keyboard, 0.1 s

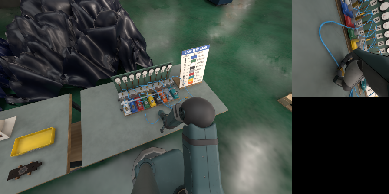R 163 845 292, 40 90 18, -57 8 82, 2, tips 19 34 105, 20 58 104, 6 43 68. Base. Head 70 60. Camera 1643, 0 87 50, 100 0 0

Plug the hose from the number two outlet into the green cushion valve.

> r5 x2 middle 0 0 -1 B 0 0 0.1
